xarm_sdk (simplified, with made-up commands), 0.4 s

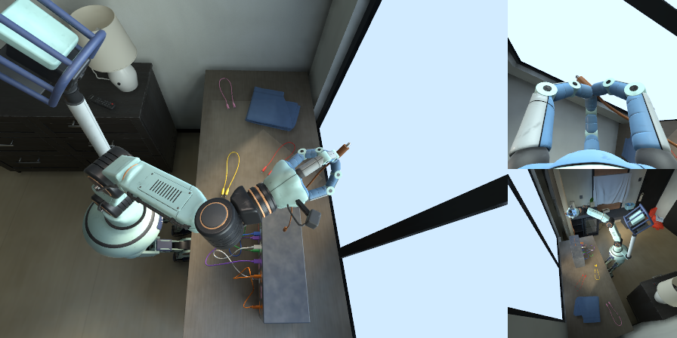R 590 -221 800, 94 31 13, 10 10 -99, 2, tips 0 -8 131, 8 2 134, -10 3 134. Base. Camera 369 -411 1208, 13 43 -89, 98 -20 5
arm.set_servo_cartesian([589.7, -220.6, 799.9, -82.6, 3.6, -71.6])
arm.set_gripper_position(9)
arm.move_thumb(0.0, -8.1, 130.9)
arm.move_index(7.8, 2.0, 134.3)
arm.move_middle(-9.6, 3.2, 133.6)
base.move(0.0, 0.0, 0.0)

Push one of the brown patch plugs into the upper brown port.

arm.set_servo_cartesian([603.3, -282.5, 800.4, -80.1, 4.1, -79.9])
arm.set_gripper_position(0)
arm.move_thumb(0.0, -4.1, 128.9)
arm.move_index(-5.2, -3.0, 125.3)
arm.move_middle(2.4, -0.8, 125.6)
